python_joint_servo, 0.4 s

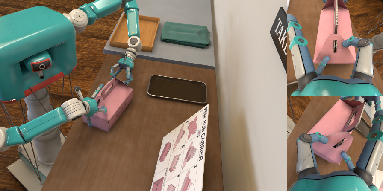R joints 55 23 -46 94 92 -66 47, 399 73 116, -23 78 -58, 96 27 0, 47, tips 0 -30 111, 96 0 108, 0 30 111, -96 0 109. L joints 57 102 -81 129 -24 27 -135, 346 268 120, 22 -79 -57, -58 -58 58, 48, tips 0 31 113, 95 0 110, 0 -30 111, -95 0 109. Torso joints 403. Base. Camera 1077 -527 975, -44 61 -66, 77 63 8
right.servo_j([0.960, 0.394, -0.807, 1.647, 1.608, -1.159, 0.826])
right.gripper.move(0.047)
right.move_thumb(0.000, -0.030, 0.111)
right.move_index(0.096, 0.000, 0.108)
right.move_middle(0.000, 0.030, 0.111)
right.move_ring(-0.096, 0.000, 0.109)
left.servo_j([0.991, 1.781, -1.421, 2.257, -0.419, 0.472, -2.364])
left.gripper.move(0.048)
left.move_thumb(0.000, 0.031, 0.113)
left.move_index(0.095, 0.000, 0.110)
left.move_middle(0.000, -0.030, 0.111)
left.move_ring(-0.095, 0.000, 0.109)
torso.move(0.403)
base.move(0.000, 0.000, 0.000)

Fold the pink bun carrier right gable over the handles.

right.servo_j([0.962, 0.400, -0.801, 1.650, 1.615, -1.165, 0.825])
right.gripper.move(0.049)
right.move_thumb(0.000, -0.031, 0.111)
right.move_middle(0.000, 0.030, 0.112)
left.servo_j([0.992, 1.780, -1.422, 2.259, -0.422, 0.470, -2.360])
left.gripper.move(0.049)
left.move_thumb(0.000, 0.031, 0.114)
left.move_index(0.096, 0.000, 0.109)
left.move_ring(-0.097, 0.000, 0.108)
